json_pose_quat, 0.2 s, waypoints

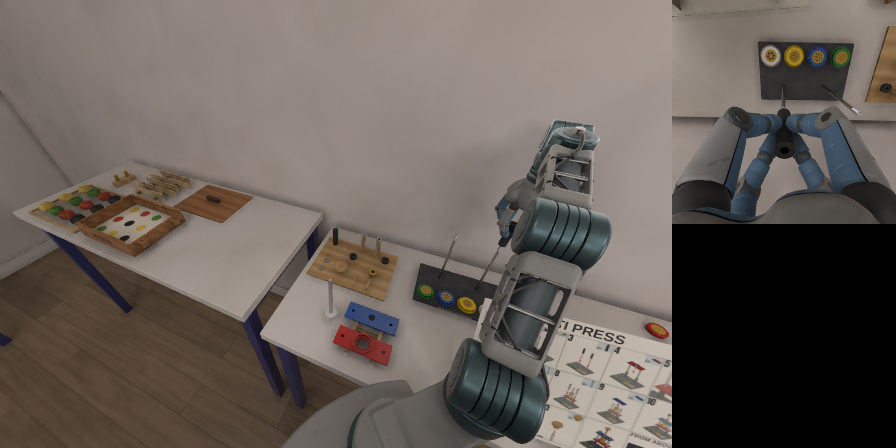R 301 -537 291, 0 0 -100, 100 -2 0, 15, tips 0 -17 157, 17 0 157, 0 17 157, -17 0 157. Base. Camera 17 128 761, 70 -32 -64, -41 -91 0
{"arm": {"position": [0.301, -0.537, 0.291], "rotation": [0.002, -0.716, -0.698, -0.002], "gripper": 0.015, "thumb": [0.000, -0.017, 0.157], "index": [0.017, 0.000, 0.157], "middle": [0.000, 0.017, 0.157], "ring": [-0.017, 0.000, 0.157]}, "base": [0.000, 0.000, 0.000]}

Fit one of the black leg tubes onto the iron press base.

{"arm": {"position": [0.301, -0.538, 0.287], "gripper": 0.000, "thumb": [0.000, -0.006, 0.152], "index": [0.000, 0.000, 0.148], "middle": [0.000, -0.001, 0.148], "ring": [0.000, 0.000, 0.148]}}
